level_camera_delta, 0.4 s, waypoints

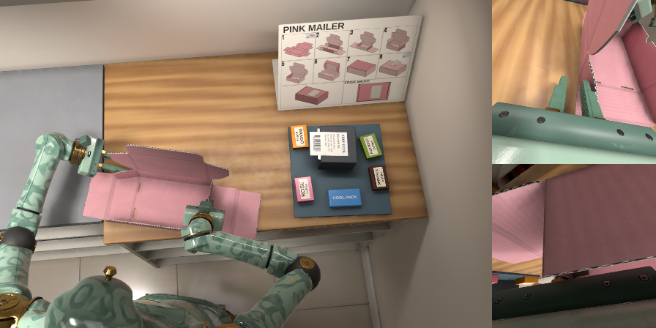R -103 1428 341, 9 78 62, -99 0 14, 2. L -369 1408 456, 88 45 -13, -15 1 -99, 22. Base. Camera 2306, 1 95 31, 100 -1 0

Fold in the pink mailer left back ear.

R500503501502501500498 L527501476498500488532 B500500500
